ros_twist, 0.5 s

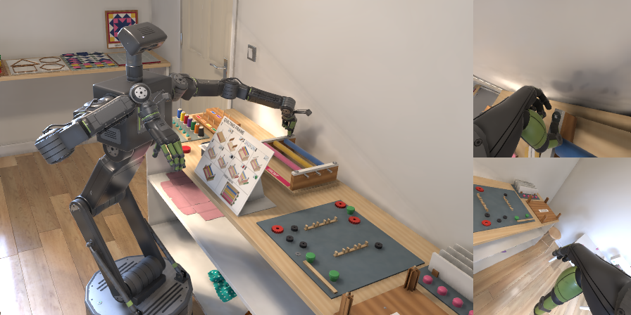R 401 -268 1172, 0 0 -100, 100 -8 0, 96, tips 15 -12 123, 21 106 124, 4 106 125, -13 107 122, -28 104 102. L 383 748 904, 0 0 -100, 25 -97 0, 15, tips 17 -25 106, 17 -68 108, 6 -43 74, -10 -40 66, -21 -40 59. Base. Camera 1258 -1332 1857, -44 78 -44, 85 52 6

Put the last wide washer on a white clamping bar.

right_twist: {linear: {x: 0.000, y: 0.000, z: 0.000}, angular: {x: 0.00, y: 0.00, z: 0.00}}
right_gripper: {position: 0.096}
right_thumb: {thumb_x: 0.000, thumb_y: 0.000, thumb_z: 0.000}
right_index: {index_x: 0.000, index_y: 0.000, index_z: 0.000}
right_middle: {middle_x: 0.000, middle_y: 0.000, middle_z: 0.000}
right_ring: {ring_x: 0.000, ring_y: 0.000, ring_z: 0.000}
right_little: {little_x: 0.000, little_y: 0.000, little_z: 0.000}
left_twist: {linear: {x: 0.029, y: -0.060, z: 0.080}, angular: {x: 0.00, y: 0.00, z: -0.15}}
left_gripper: {position: 0.018}
left_thumb: {thumb_x: 0.000, thumb_y: 0.004, thumb_z: 0.000}
left_index: {index_x: 0.000, index_y: -0.004, index_z: 0.000}
left_middle: {middle_x: 0.000, middle_y: 0.000, middle_z: 0.000}
left_ring: {ring_x: 0.000, ring_y: 0.000, ring_z: 0.000}
left_little: {little_x: 0.000, little_y: 0.000, little_z: 0.000}
cmd_vel: {linear: {x: 0.000, y: 0.000}, angular: {z: 0.000}}
